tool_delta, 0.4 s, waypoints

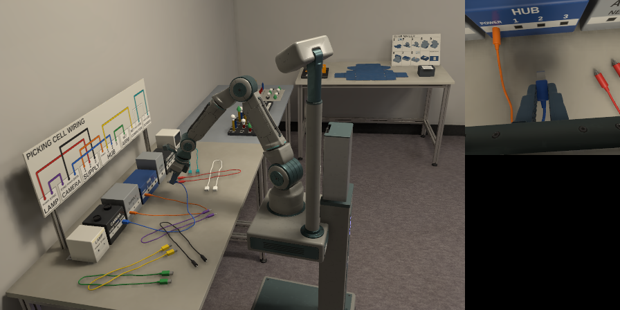R -345 899 1622, -44 89 11, 24 -1 97, 15. Base. Camera 980, -3 44 90, 100 8 0

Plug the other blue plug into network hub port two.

R545505559499500501485
